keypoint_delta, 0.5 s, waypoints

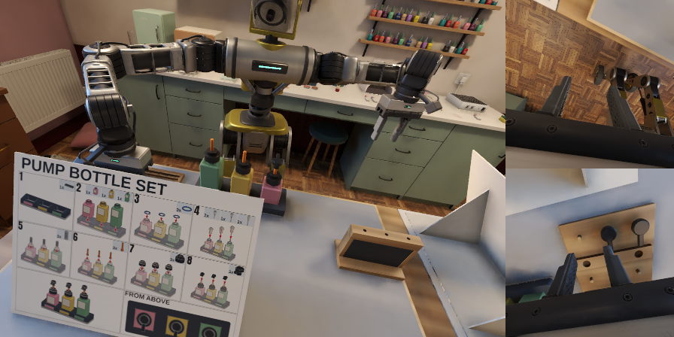R -253 423 413, 1 100 1, -99 0 15, 38. L 443 310 610, 0 100 0, -100 0 -4, 52. Base. Camera 533, 7 62 78, 99 -11 0

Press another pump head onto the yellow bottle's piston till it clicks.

R466536500498501498498500497 L500500500 B500500500
